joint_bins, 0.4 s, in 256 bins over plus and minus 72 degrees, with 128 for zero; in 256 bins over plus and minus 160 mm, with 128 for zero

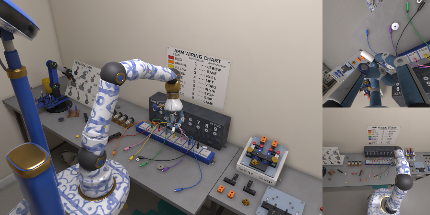R joints 2 19 -8 96 -10 74 -31, 464 -109 1097, -17 -19 -97, 88 40 -24, 14, tips 0 29 103, 8 1 143, -9 1 143. Torso joints 575. Base. Camera -372 -681 1841, 67 52 -53, 62 -79 1

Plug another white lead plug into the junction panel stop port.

132 132 129 109 124 119 111 23 128 128 128 128 128 128 128 128 128 128 128 128 128
